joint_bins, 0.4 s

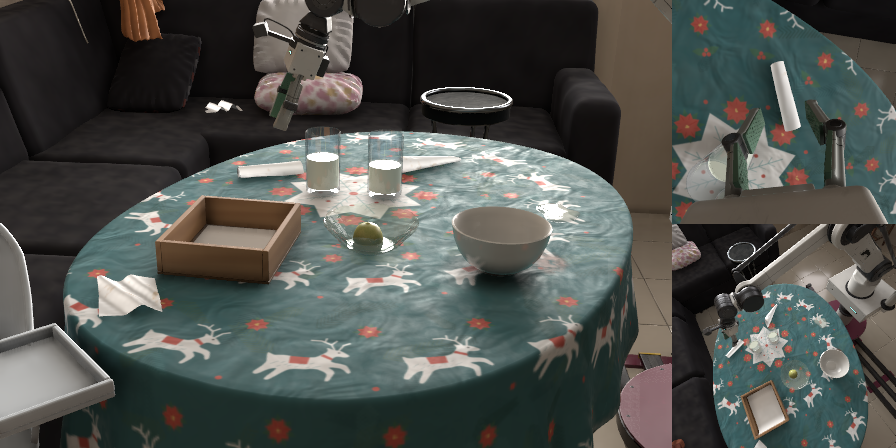R joints 5 47 109 4 68 -24, 938 -66 837, 38 3 -93, 29 -95 9, 52. Torso joints 120. Camera 655 1503 1268, 10 -92 -38, -99 -11 1

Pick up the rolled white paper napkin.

128 132 132 127 128 122 104 128
